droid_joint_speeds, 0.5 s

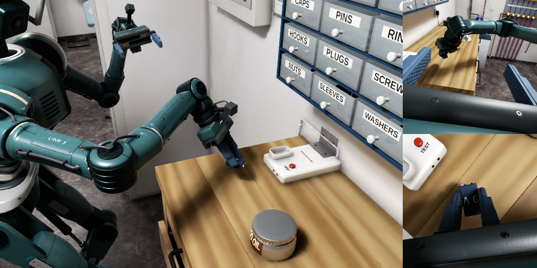R joints 85 36 -80 91 -129 94 83, 600 -230 986, 48 -30 -83, -53 -85 1, 25. L joints 36 26 5 127 -81 79 -21, 387 111 1193, 24 -97 -8, -97 -23 -12, 110. Torso joints 372. Camera 392 -993 1545, 13 84 -52, 98 -17 -3

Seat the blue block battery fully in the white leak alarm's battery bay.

[0.04, -0.14, 0.05, -0.40, 0.17, -0.45, -0.86, 1.00, 0.00, 0.00, 0.00, 0.00, 0.00, 0.00, 0.00, 0.00, 0.000]
